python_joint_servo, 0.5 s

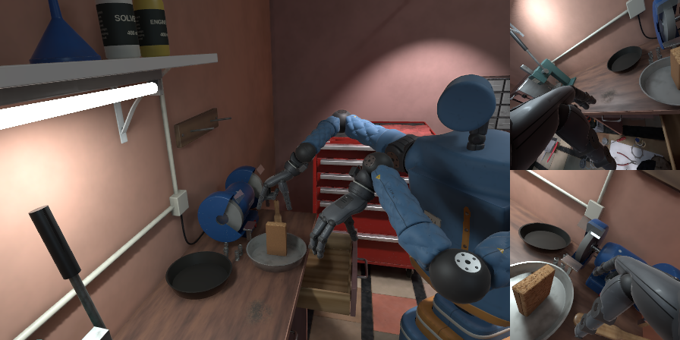R joints -5 102 13 127 58 -58 85, 522 -409 264, 12 15 -98, 88 -46 4, 63, tips 17 -8 124, 29 101 125, 6 44 75, -13 40 66. L joints 92 4 -69 109 46 -116 86, 496 -47 316, 0 0 -100, -100 0 0, 96, tips 17 13 122, 29 -106 123, 6 -107 125, -18 -107 121. Torso joints 215. Camera 903 599 790, -28 -90 -34, -95 32 -5
right.servo_j([-0.093, 1.773, 0.220, 2.214, 1.006, -1.021, 1.482])
right.gripper.move(0.063)
right.move_thumb(0.017, -0.008, 0.124)
right.move_index(0.029, 0.101, 0.125)
right.move_middle(0.006, 0.044, 0.075)
right.move_ring(-0.013, 0.040, 0.066)
left.servo_j([1.613, 0.069, -1.197, 1.908, 0.811, -2.019, 1.495])
left.gripper.move(0.096)
left.move_thumb(0.017, 0.013, 0.122)
left.move_index(0.029, -0.106, 0.123)
left.move_middle(0.006, -0.107, 0.125)
left.move_ring(-0.018, -0.107, 0.121)
torso.move(0.215)

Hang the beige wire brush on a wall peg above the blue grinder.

right.servo_j([0.245, 1.704, -0.096, 2.193, 0.999, -1.209, 1.089])
right.move_thumb(0.017, -0.007, 0.124)
left.servo_j([1.617, 0.068, -1.192, 1.909, 0.814, -2.024, 1.496])
torso.move(0.213)
